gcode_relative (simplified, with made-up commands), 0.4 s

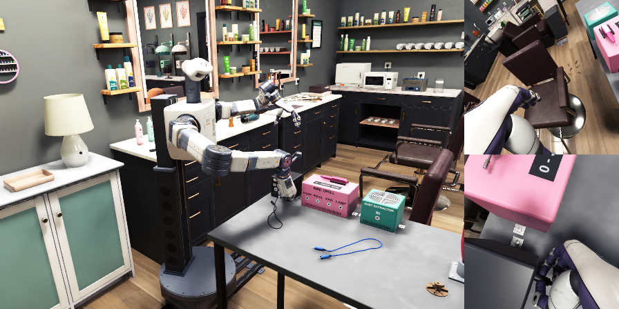R 512 -130 37, -40 59 -71, 66 -36 -66, 1, tips 17 34 106, 19 55 109, 6 45 63, -10 43 56, -22 42 51. L 485 201 282, 0 0 -100, -100 0 0, 96, tips 15 12 123, 21 -106 124, 4 -106 125, -13 -107 122, -28 -104 102. Camera 663 -1484 693, -26 91 -32, 96 26 -3

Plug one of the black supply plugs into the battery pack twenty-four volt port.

T1 G91 G1 X-4.6 Y-9.6 Z-0.2 A0.0 B0.0 C0.0 S0.0
T1 M100 (thumb) -0.9 -1.3 0.4
T1 M100 (index) -0.9 0.6 0.0
T2 G91 G1 X0.0 Y0.1 Z0.0
